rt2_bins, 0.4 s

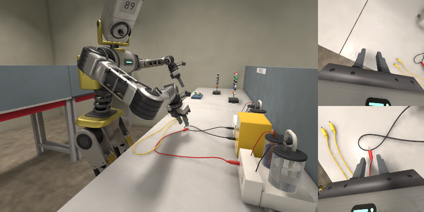R 393 32 52, 30 41 -86, 82 -57 1, 32. L 359 452 201, 50 5 -86, 10 -100 0, 32. Base. Camera 426 -839 350, -18 95 -23, 98 19 0

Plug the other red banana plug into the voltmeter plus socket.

0 130 132 122 127 130 128 190 128 128 128 128 128 128 182 128 128 128
